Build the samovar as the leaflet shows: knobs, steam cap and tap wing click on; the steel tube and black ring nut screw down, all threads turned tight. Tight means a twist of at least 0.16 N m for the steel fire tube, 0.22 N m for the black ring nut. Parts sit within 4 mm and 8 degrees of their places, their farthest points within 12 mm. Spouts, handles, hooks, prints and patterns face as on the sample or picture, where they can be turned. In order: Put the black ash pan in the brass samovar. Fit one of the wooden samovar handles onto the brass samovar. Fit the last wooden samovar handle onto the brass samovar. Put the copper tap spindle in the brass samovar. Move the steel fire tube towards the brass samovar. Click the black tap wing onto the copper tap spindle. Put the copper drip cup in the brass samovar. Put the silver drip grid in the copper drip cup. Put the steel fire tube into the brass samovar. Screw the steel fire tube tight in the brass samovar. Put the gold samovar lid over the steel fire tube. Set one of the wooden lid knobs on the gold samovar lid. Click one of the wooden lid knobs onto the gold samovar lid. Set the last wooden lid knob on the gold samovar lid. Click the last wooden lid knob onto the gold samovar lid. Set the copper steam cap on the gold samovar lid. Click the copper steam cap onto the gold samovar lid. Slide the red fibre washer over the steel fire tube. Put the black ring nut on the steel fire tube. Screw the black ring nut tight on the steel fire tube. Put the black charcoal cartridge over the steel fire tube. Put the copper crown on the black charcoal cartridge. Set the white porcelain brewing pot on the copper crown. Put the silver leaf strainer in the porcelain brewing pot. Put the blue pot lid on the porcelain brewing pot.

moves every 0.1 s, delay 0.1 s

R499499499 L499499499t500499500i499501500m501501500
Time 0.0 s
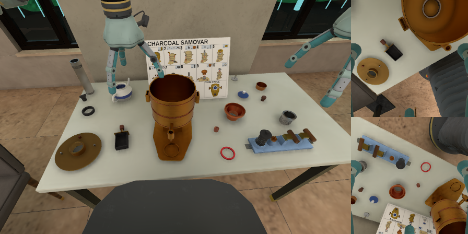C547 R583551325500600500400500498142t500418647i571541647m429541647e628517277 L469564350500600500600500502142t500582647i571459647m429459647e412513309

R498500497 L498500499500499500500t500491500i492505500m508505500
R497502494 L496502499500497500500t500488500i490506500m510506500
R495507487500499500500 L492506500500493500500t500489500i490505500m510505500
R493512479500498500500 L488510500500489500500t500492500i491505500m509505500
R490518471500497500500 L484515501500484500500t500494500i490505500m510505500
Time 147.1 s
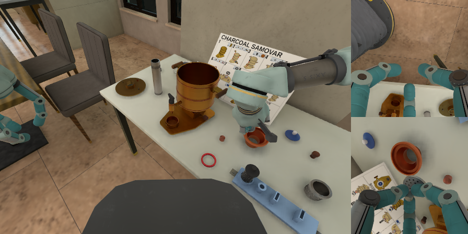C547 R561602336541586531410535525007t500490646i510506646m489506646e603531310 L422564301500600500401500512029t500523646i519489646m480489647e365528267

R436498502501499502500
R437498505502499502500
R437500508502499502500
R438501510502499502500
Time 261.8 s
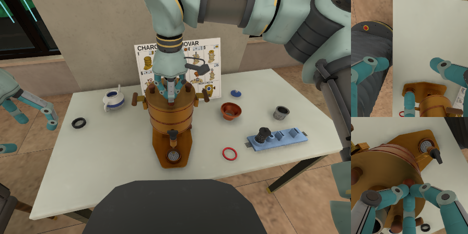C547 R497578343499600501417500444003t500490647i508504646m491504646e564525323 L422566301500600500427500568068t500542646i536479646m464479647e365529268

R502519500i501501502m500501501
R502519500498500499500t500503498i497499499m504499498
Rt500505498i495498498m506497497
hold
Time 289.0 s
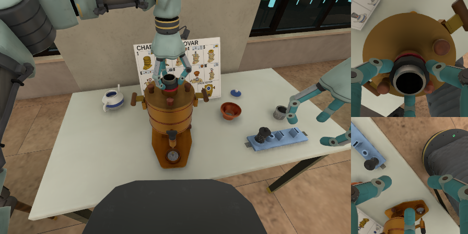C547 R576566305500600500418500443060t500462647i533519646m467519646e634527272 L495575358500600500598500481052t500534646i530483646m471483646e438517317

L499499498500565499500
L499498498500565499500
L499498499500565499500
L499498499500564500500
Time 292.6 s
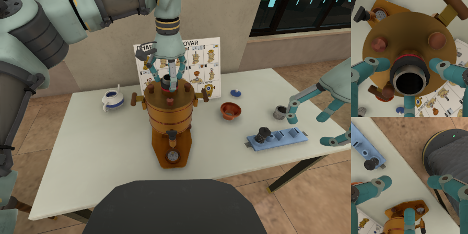C547 R576566305500600500417500443060t500462647i533519646m467519646e634527272 L495575359500600500402500518065t500540646i535480646m465479647e437526320

L499499498500434500500
L499499498500436500500t500497501i497502501m504502500
L499499499500448500500t500496501i496502501m505503500
L499499499500466500500t500496500i496502500
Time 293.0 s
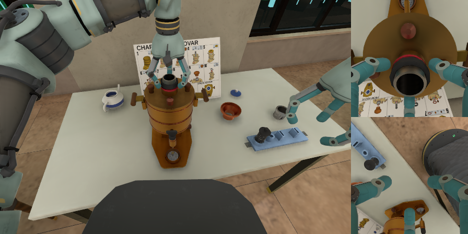C547 R576566305500600500417500443060t500462647i533519646m467519646e634527272 L495575358500600500420500441062t500539647i534481647m466480647e437530322

L499499499500490500500t500494500i495503500m505503500
L499499498500511500500t500494500i495503500m505503500
L499499498501534500500t500499500i499501500m501501500
L499499499501551500500t500495498i493504497m508504497
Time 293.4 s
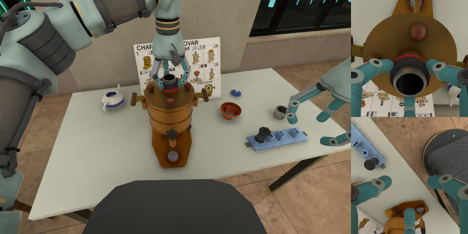C547 R576566305500600500418500443060t500462647i533519646m467519646e634527272 L495575358500600500426500433054t500535647i530482647m469482647e437531322

L499499499500561500500t500489496i487508494m515508494
L499498499500564500500t500486495i483510493m519510493
L499498499500564500500i484510494m518509494
L499497499500565500500
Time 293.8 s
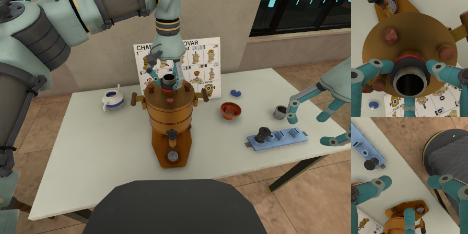C547 R576566305500600500418500443060t500462647i533519646m467519646e634527272 L495575358500600500400500502052t500534646i529483646m471483646e437528321

L499497499500565500500
L499497499500564500500m517509494e503495499
L499497499500564500500
L499497499500564500500
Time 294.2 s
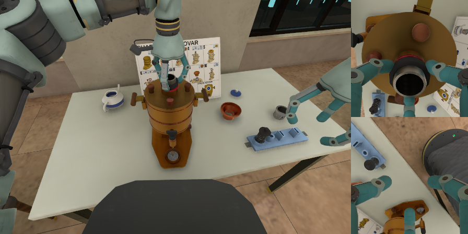C547 R576566305500600500417500443060t500462647i533519646m467519646e634527272 L495575358500600500432500573052t500534646i529483646m471483646e437525320

L499497499500565500500
L499497498500564500500
L500497498500564500500
L500497499500564500500
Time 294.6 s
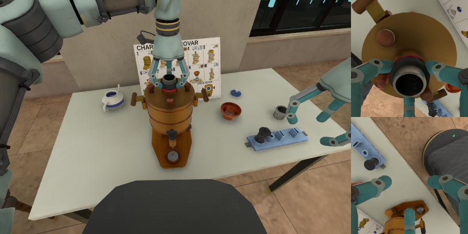C547 R576566305500600500417500443060t500462647i533519646m467519646e634527272 L495575358500600500506500600052t500534646i529483646m471483646e437522319

L500497499500565500500
L499497499500565500500
L499497498500565499500
L499497498500564499500
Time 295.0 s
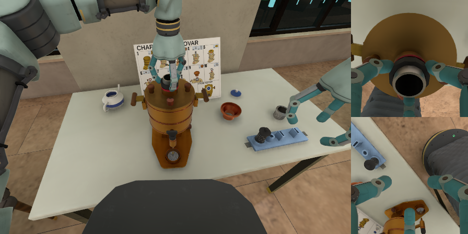C547 R576566305500600500418500443060t500462647i533519646m467519646e634527272 L495576359499600500577501564052t500534646i529483646m471483646e437520318

L499497499500564500500
L500497499500564500500
L500497499500565500500
L499497498500565499500
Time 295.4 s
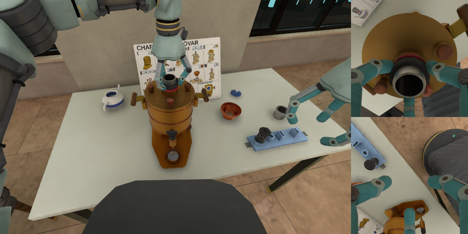C547 R576566305500600500417500444060t500462647i533519646m467519646e634527272 L495576358499600500599501489052t500534646i529483646m471483647e438518317

L499497498500565500500
L499497498500564500500
L500497499500564500500
L499496499500564499500e502502501
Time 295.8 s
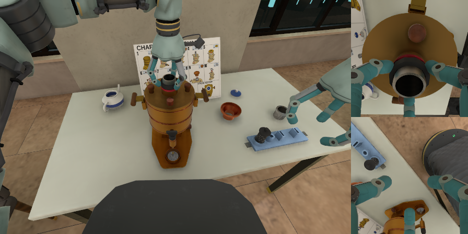C547 R576566305500600500417500443060t500462647i533519646m467519646e634527272 L495576358499600500560500420052t500534646i529483646m471483647e438516317

L499496499500565499500
L499497498500561500500
L499496498500542500500
L499496498500520500500
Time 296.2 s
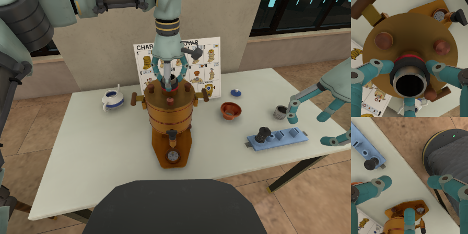C547 R576566305500600500418500443060t500462647i533519646m467519646e634526272 L495575358500600500487500401052t500534646i529483646m471483647e438516317

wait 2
L499496498500500500500
L500497498500499500500t500491498i488507496m514507496
L500497498500493500500t500497499i496503499m505502499
L499498498500484500500t500501500i501500500m499500500
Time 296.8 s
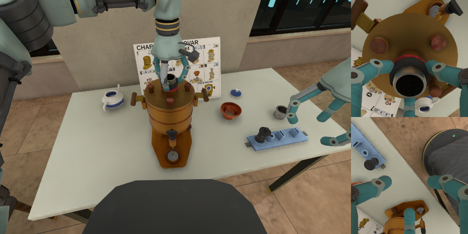C547 R576566305500600500418500443060t500462647i533519646m467519646e634526272 L495575358500600500477500403052t500534646i529483646m470483647e438516316

L499498498500466500500t500502500i502499500m498499500
L499499499500449500500t500503500i503498500m497499500
L499500499500438500500t500504500i503497500m497499500
L499500499500434500500t500504500i504497500m496498499
